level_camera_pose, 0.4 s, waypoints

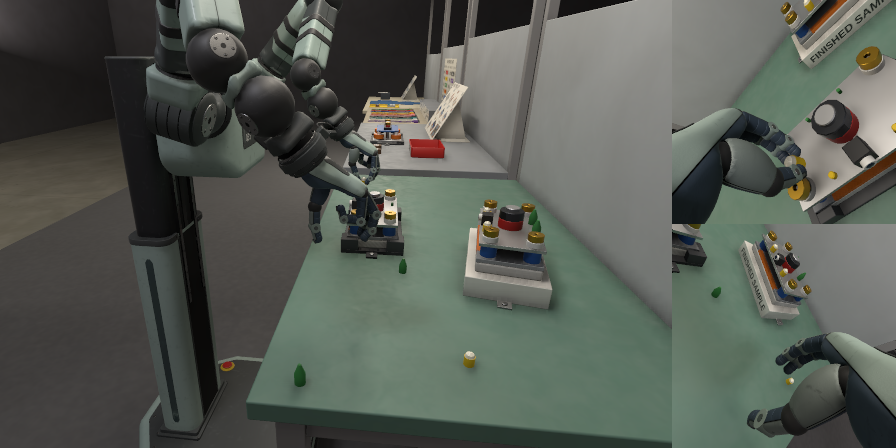R 8 231 548, 0 100 0, 97 0 23, 53, tips 13 7 105, 20 71 106, 5 72 106, -8 34 55. L 67 274 984, 0 100 0, -100 0 0, 7, tips 13 -29 104, 19 -48 105, 5 -50 105, -8 -36 47. Base. Camera 1248, 0 37 93, 100 -1 0
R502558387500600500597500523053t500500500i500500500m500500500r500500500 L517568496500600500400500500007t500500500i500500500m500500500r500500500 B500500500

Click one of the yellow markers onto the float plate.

Rt500499500 L514574494500600499401500484000t501490497i499504499m500506498
